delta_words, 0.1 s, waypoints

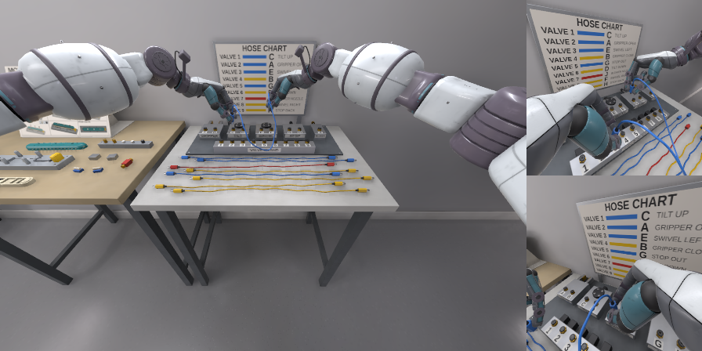R 31 242 737, -59 80 -12, -23 -2 97, 0, tips 21 46 152, 24 73 154, 9 56 78. L -119 248 637, 57 80 -19, -32 0 -95, 0, tips 21 -44 152, 24 -70 154, 9 -56 78. Base. Head 0 40. Camera 1271, 0 64 77, 100 0 0

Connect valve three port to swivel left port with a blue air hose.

R left 17 down 8 away 23 tipnear 1 ccw 1 tipleft 4t504518494i503481493m500499501 L right 10 down 7 away 16 tipnear 1 cw 1 tipright 4t505481493i503518493m500500500 B500500500 E498500
